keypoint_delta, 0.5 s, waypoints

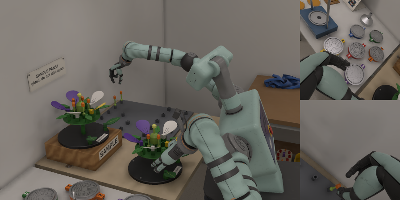R -191 734 1893, 1 100 -1, -86 2 51, 14, tips 13 21 104, 13 58 105, 6 36 62. L 26 642 1041, -17 48 86, 64 -62 46, 81, tips 13 10 103, 18 -89 104, 3 -89 105. Base. Camera 1680, -1 41 91, 100 3 0

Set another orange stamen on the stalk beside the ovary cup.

R480571551498501496497500510t500500500i499501500m500501499 L500500500499500501499500501 B500500500
